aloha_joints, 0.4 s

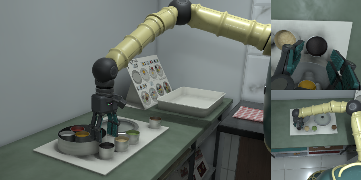R joints 107 1 60 88 111 63 -82, 702 211 93, 0 0 -100, 36 93 -1, 63. Torso joints 711. Base. Camera 207 1082 498, 39 -89 -23, -91 -41 4
[1.872, 0.022, 1.046, 1.537, 1.934, 1.096, -1.436, 0.56, 0.711, 0.000, 0.000, 0.000]

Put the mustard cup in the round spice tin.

[1.870, 0.023, 1.049, 1.538, 1.936, 1.096, -1.437, 0.56, 0.711, 0.000, 0.000, 0.000]
